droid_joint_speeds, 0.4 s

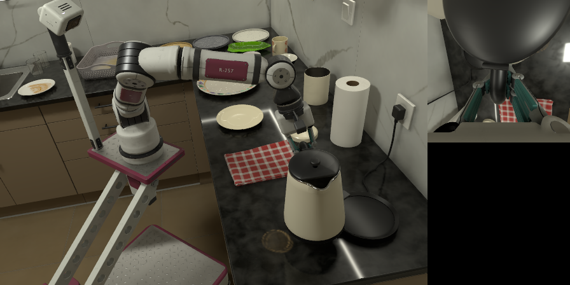R joints -56 -46 -114 81 -51 63 -94, 327 -645 211, 3 -31 -95, -64 72 -26, 22. Torso joints 399. Camera -383 -950 816, 61 54 -58, 60 -79 -11

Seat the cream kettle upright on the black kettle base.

[-0.37, -0.30, 0.08, -0.53, -0.10, 0.27, -0.74, 1.00, 0.000]
